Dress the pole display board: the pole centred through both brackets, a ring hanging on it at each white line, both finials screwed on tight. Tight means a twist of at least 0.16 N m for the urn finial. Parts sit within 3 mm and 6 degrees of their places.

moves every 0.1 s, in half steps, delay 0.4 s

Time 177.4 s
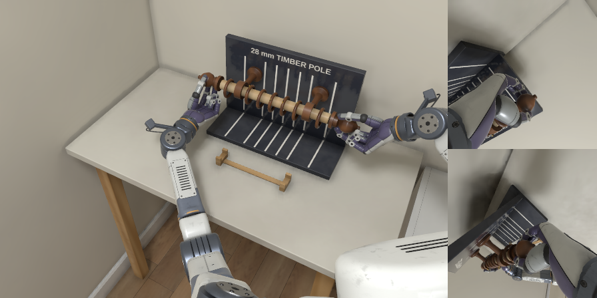C545 R572670443413501549507599512022t515528624i524565625m506565625r490542556l478542551e641661340 L485671490534428560464431437035t514480624i524429626m506430625r490458557l478458552e485705368

R500500500533500482500 L499492498467502518500m500498500
R502500499556500469500e535504481 L497486495444502531500
R501500497572500460500m500501500r499498502l500499501 L496482493428502540500t500499500i500499500r500500501l500500501
R499500498580500455500r499499506l500498505 L497482495420500545500r500500502l500500503
R500502500583500456500i500501500l500499504 L496482500416498547500t501498500m500499501r500501506l501502505
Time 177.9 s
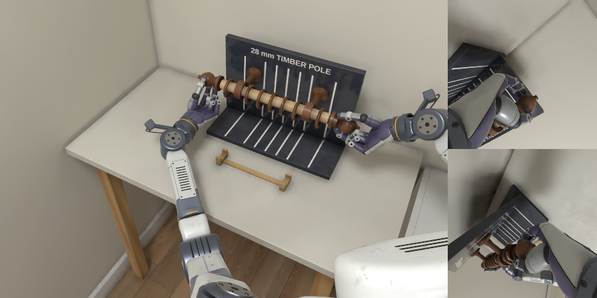C545 R572670443413500549509598517030t515524624i524569625m506569625r491542557l478542551e643662339 L485672491536432564466427441044t514484625i524425626m506425625r490459557l478458552e481705367

R498502501583500456500r500500504l500499502e503568476 L495486503416498547500i499501500l501501503
R499500498574500461500r500500502l501498503 L495484503425500542500r500500504l501502503
R500500500560502469500r500500502l501499504 L498486501439500534500r500500502l501501503e548374565
R503500501550502475500r500500502 L501490502449500528500r500500502e561384553
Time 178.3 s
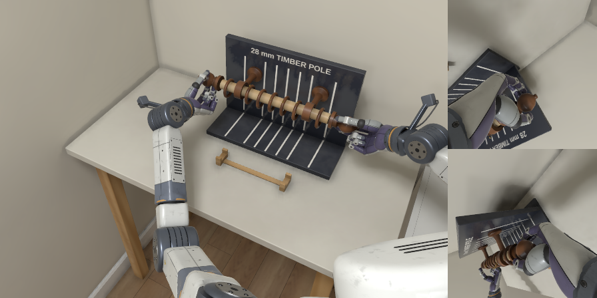C545 R572670443413501549534572560030t515524624i524569625m506570625r490540560l478540554e649665335 L486671490549481585490402484044t514483625i524424626m506425625r490459559l478459554e467689374

R501502502544502476500r500500502 L506492503456502524500
R501500502528502484500l500500501 L504494503472502516500
Rr500500501 L503496501488500507500
hold
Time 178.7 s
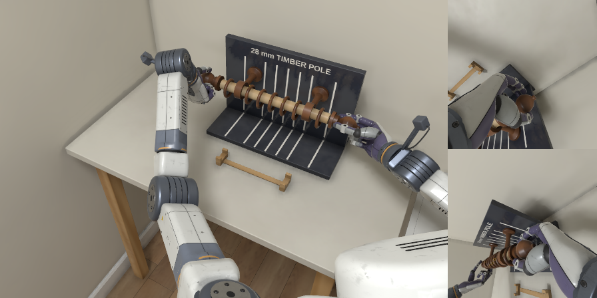C545 R571670442413500549547525585031t515524624i524570625m506570625r490540564l479539558e646680331 L484670490546535581517406531043t515483625i523425626m506424626r490460564l479461558e474663388

hold
R500502500 Lr500500501
Rt500505500i500497500m500496500 L503502501t500495500i500505500m500506500l500500501
R500500500
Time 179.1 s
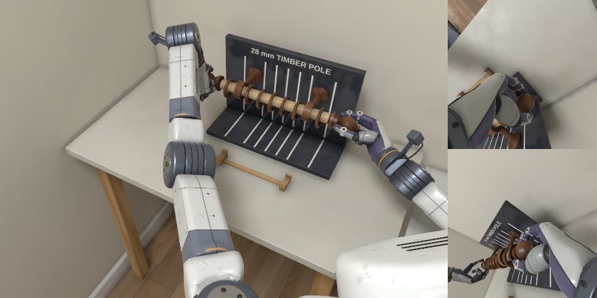C545 R572670443413500549549507587031t515524624i524570625m506570625r490540565l479539559e644684329 L485670490543553574526415546043t515482625i523425626m506424626r490460565l479461559e479652390

R500498500490500506500m500496500 L502504499510500494500t500499500i500502500m500502500
R500500500472500516500t500499500i500497501m500501500 L502508499528500484500t500490498i500503499m500503498r500500499l500500499
R500500500458500523500t501507498i500498500m500497499 L498512497542500477500t501479495i499509498m500508497r500500497l500500497
R498498501453498526500t502521494i499492498m500490497r500500498l500500498 L498512497548500471500t502470491i499514496m500513495l501500497
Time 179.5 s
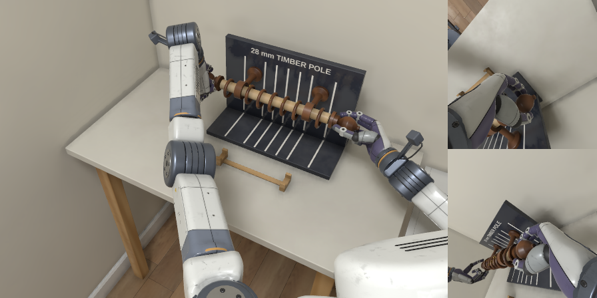C545 R572670443413500549549507587027t515526624i524569625m506568625r490540566l479539559e644685329 L485670491542553574526415546039t515481625i523427626m506427626r490460566l479461559e480652391

R498500501441498533500t503526491i498490496m500488495r500500497l501500497 L498514497558500465500m500511496r500500497
R501500502427500538500t502519494i498491497m500490496 L502516499572500457500t503471491i498514496m500512496r500500497l501499497
R501500502419500543500t502520493m500490496r500500497l501501497 L503518498582502454500t503472492i498513497m500511497
R501500502414498548500t502522493i499491498m500490497r500500497 L504520500587502451500t502475493i498512498m500510498r500500497l500500498
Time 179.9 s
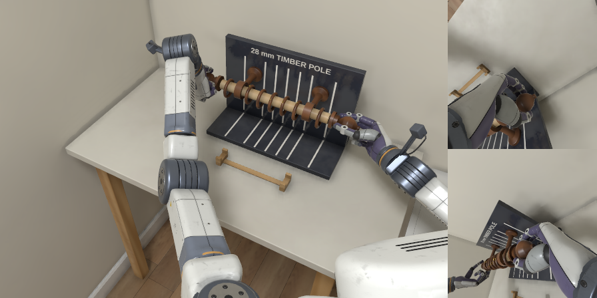C545 R572670443413500550548525584025t515527624i524567626m506568625r490540566l479539559e646680331 L485670491546537581518407532035t515479624i524429625m506429625r490460565l479461559e474666387

R501502502420498545500t503524491i499490497m500489496l500500498 L504520503582500454500t502477494i499510498m499508498r500500497l500500498
R500502500427498541500m500488496r500500497l500500498e466478526 L505520504574498457500t502481495i499509498m499507498l500500498
R500502500439498534500t502522492i498491497m500489496l500500498 L505518504560496464500t501486497i499506499m500505499r500499497l500499498
R500502500464498522500t502521493r500501497l500501498 L501514502536496478500t501489498i499505499m500503499
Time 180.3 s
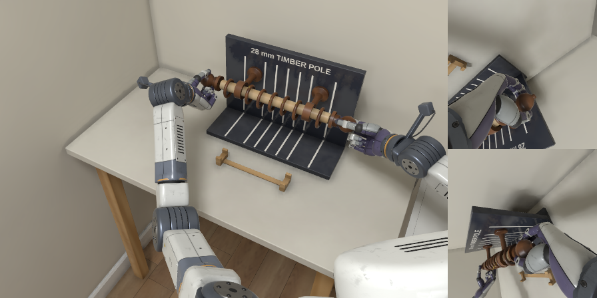C545 R572670443414500550536570561021t515530624i523566624m506566624r490540562l479539556e648666335 L486671491550485585492401487033t515478624i524430625m506430624r490460561l479460555e471691374

R500502500487498510500t502520493i499492498m499490497l500501498 L500510500514498492500t501490498i499504499l500499499
Lt501490498m500502499r500499499l500499499
Rt502519494i499493498m499491497r500501499l500501499 Lt502489498m500503499
Rt501518494 L498500501500500500500t502486497i498507498m500505498r499498499
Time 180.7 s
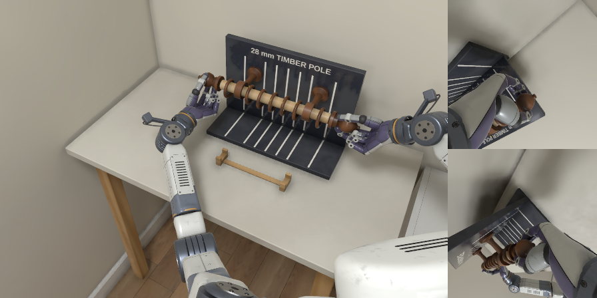C545 R572670443413501549509599514021t515530624i524565624m506566624r490540559l479540553e641661340 L486671491535430562465429439034t515479624i524429625m506430625r490459558l479460552e485705368

Rm500492497r499501499 Lt502485497m500506498
hold
hold
Li499508499
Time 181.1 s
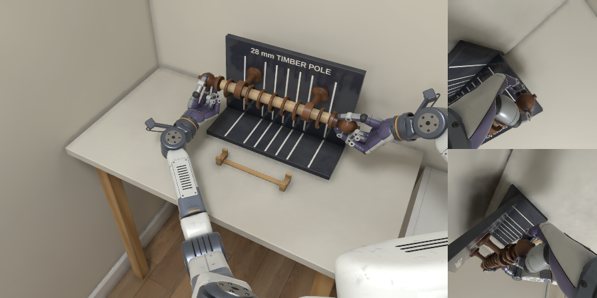C545 R572670443413501549507599512021t516530624i524566624m506566624r490542557l478541551e641661340 L486671490534428560464431437035t515479624i524429625m506429625r490458556l478459551e486705368

L500500500
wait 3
Rt501511497i499496499m500495499r500501500 L500506500t502492499i499505499m500504499
Rt500502500i500499500m500499500r500501500 L500510500t500499500i500501500m500501500
R500502500503500501500t500498500i500502500m500502500r500499500 L500510500497500499500t500502500i500498500m500498500
R500502500506500499500t500498500i500503500m500503500r500499500 L499506498492502502500t500503500i500496500m500496500
R501500502526500485500 L498498497472502516500
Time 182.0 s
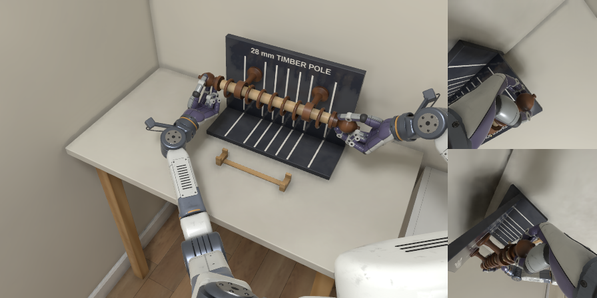C545 R572670443413501549507599512021t516529624i524566624m506566624r490542556l478541551e641661340 L486671490534428560464431437035t515479624i523428626m506429625r490457556l478459551e486705368

R501500502551502472500 L497490495451502527500
R500500500568500462500i500499500 L499482494434500537500
R500500500580500458500 L500480496421500544500
R501500502583500456500 L497480499416500547500t500499500r500501501l500500501
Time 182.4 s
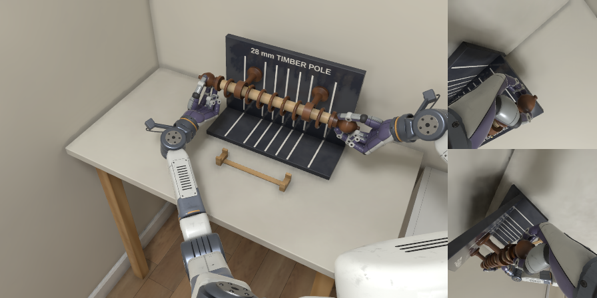C545 R572670443413500549511598519027t516526624i524568625m506568624r490541556l478541551e642662339 L486672490537434565466425443043t514483625i524425626m506426625r490457556l478459551e483705367

R500502500583500456500t499501499 L495484503416500547500r500502503l500500503
R499502498576500460500e502558478 L497484502423500543500r500502506l500501503
R500500500564500467500 L499482503435500536500m500499500r500501506l501502505
R503498501553502473500 L502486503446500530500r500500503l501501503
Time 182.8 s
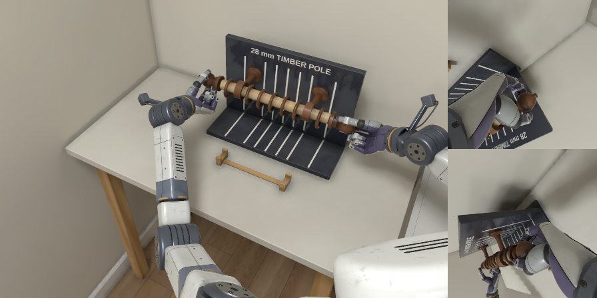C545 R572670443413500549536569563027t516526624i524568625m506568624r490541556l478541551e648666335 L486670490550485586492401487043t515483624i524424626m506425625r490457556l478459551e469691374

R501500502548502476500 L505490504453500526500r500500502l500500503
R501502502534502483500 L503492501465500519500r500500502l500500502
R501502502516500491500 L503494498483500510500
Lr500500502
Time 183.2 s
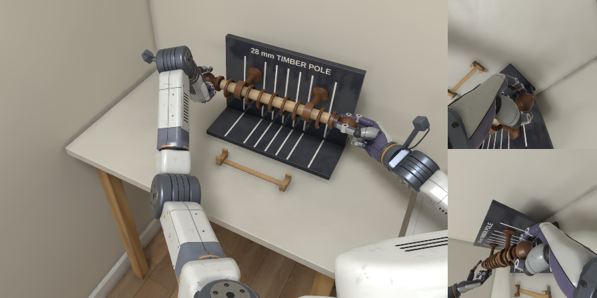C545 R572670443413500548547524585027t515526623i524568625m506569624r490541556l478541551e647677331 L485670491547537581518407532043t515482625i524424626m506424625r490459563l478460556e473664387

Rt500501500 Ll501500501
R501500502501502502500
hold
R500500500500500500500 Ll500501501
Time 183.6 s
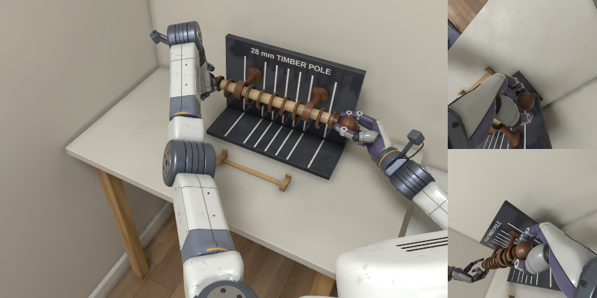C545 R572670443413500548548507587027t515526623i524568625m506568624r490541556l478541551e644684330 L486669490543553574526415546043t515482625i524424626m506424625r490459564l478460558e479651390

hold
Rt500501501
hold
hold
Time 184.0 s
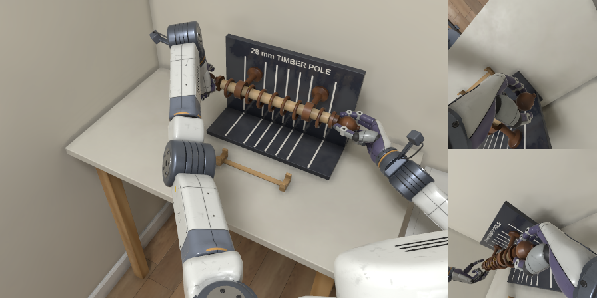C545 R572670443413499549549507587027t515526623i524568625m506568624r490541556l478541551e644685329 L486669490543553574526415546043t515482625i524424626m506424625r490459566l479460559e479651390

Rt501501500 L498500501
Li500501499
Rt501501499
hold
Rt500501499
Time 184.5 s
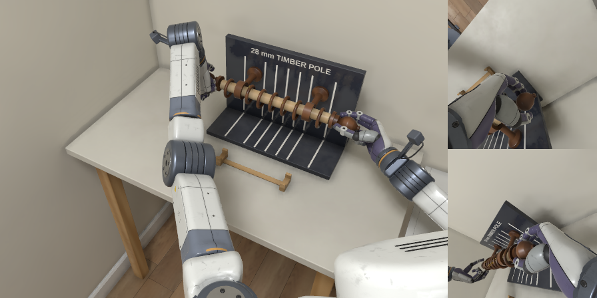C545 R572670443413500549549507587027t515526624i524568625m506568624r490541556l478541551e644684329 L486669490543552574525415546043t515482625i524424626m506424625r490459566l478461560e479651390

L499500498i500500501
Rt499498501i500498501m501497501r500499510l501498508 Lt500495500i500504501m500505500
L500502500
R500500500493500504500t499500500i500501500m500501500 L503504501505500497500t500495500i500505500m500505500
R500500500477500513500t501516496i499495498m499495497r500500501l500500501 L502506499523500487500t501490498i500505499m500504499l501500499
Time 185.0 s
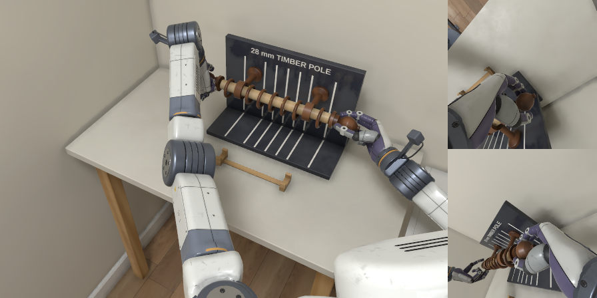C545 R572670443413500549549507587027t516526624i524568625m506568624r490541556l478541551e644684330 L485669491543552574525415546043t515482625i524424625m506424625r490459566l478461560e479651390

R500500500463500520500t503530490i498488496m499488495r500500497l500500497e524444514 L499510498538500479500t502477493i499512497m500510496r500500497l501499498
R501500502455500525500t504535485i498484494m499484493 L498510497547500474500t503468489i498516495m499514494l501500497
R501500502444500531500i498484495r500500497 L502512499556500469500t503473492i498514497m499512496r500500497l501500497
R503500501430500539500t504533486i498484495m500483494r500500497l501501498e513422520 L503516501567500460500i498515497m500513496r500500497l501500497
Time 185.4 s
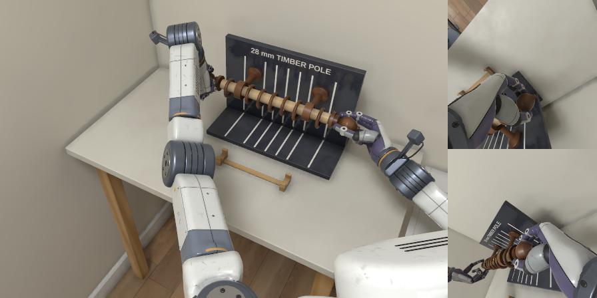C545 R572670443413500549549509587027t515524624i524566625m507567625r490540566l479539559e645684330 L485669490543551574525414545037t515479625i524427626m506427626r490459566l478461560e479653390

R504502503419498543500t504531487i498485495m500484494l501501498 L504518500579502454500t503475493i498514497m500512497
R504502503414496548500t504530488i498486496m500485495r500500497l501501498 L505518502587502451500t503477494i498513497m500511497r500500497l500500498
R501502502418496546500t503526491i498489497m500488496r500501497l500500498 L506518503584500453500t503479495i498511498m500509498l500500498
R501500502426498543500t502522493i499491498m500490497l500500498 L507518505574498457500t503482496i498510498m500508498r500499497l500500498
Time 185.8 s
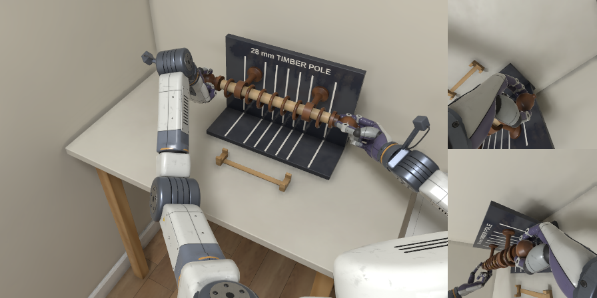C545 R572670443413499550545542579020t515530623i523564624m505566624r490540563l479539556e648672332 L486670490548520585510402517034t514477624i524428625m506428625r490460563l479461557e470675382

R501500502435498539500t502517495i499493498m500492498r500501497l500500498 L507516508567498460500t502485496i498508498m500507498l500499498
R500500500457498526500t501514496i499494498m500494498l500501498 L506512506545498475500t502486497m499506498r500499498
R500500500482498512500t501513497i499495499r500501498 L504506503521498488500t502487497i499507498m499505498r500499498l500499499
Rl500501499 Lt503484497i499508499m500506499l500499499
